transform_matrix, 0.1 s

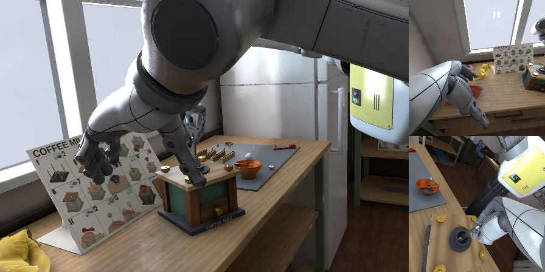R 548 -157 235, -3 1 -100, -100 1 3, 0, tips 17 40 134, 18 59 135, 7 49 68, -11 47 60. L 582 419 342, -9 -50 -86, -94 33 -10, 104, tips 9 10 133, 25 -112 135, 6 -113 135, -11 -113 131. Base. Camera 514 845 473, 0 -97 -23, -100 2 -8
right matrix: -0.015 -1.000 -0.028 0.548 -1.000 0.015 0.009 -0.157 -0.008 0.028 -1.000 0.235; gripper: 0.000; thumb: 0.017 0.040 0.134; index: 0.018 0.059 0.135; middle: 0.007 0.049 0.068; ring: -0.011 0.047 0.060
left matrix: -0.336 -0.938 -0.091 0.582 -0.796 0.334 -0.504 0.419 0.503 -0.096 -0.859 0.342; gripper: 0.104; thumb: 0.009 0.010 0.133; index: 0.025 -0.112 0.135; middle: 0.006 -0.113 0.135; ring: -0.011 -0.113 0.131
base: 0.000 0.000 0.000

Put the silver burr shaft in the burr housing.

right matrix: -0.015 -1.000 -0.027 0.548 -1.000 0.015 0.009 -0.157 -0.008 0.027 -1.000 0.230; thumb: 0.020 0.053 0.129; index: 0.020 0.045 0.130
left matrix: -0.336 -0.937 -0.091 0.582 -0.797 0.335 -0.503 0.419 0.502 -0.097 -0.859 0.342
